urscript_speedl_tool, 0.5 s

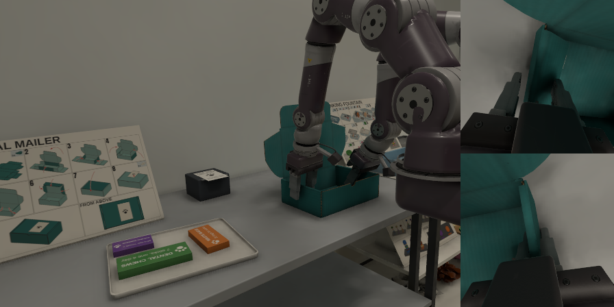R 379 328 994, -27 85 45, 86 0 51, 14. L 188 299 862, -5 98 21, 85 -7 53, 50. Base. Camera 1153, -1 20 98, 100 7 0

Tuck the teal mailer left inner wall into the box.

speedl(in_tool([0.000, 0.000, 0.000, 0.00, 0.00, 0.00]), a=5) # right
rq_move(222) # right
speedl(in_tool([0.018, -0.004, 0.034, -0.10, 0.60, -0.03]), a=5) # left
rq_move(120) # left
set_base([0.000, 0.000, 0.000])
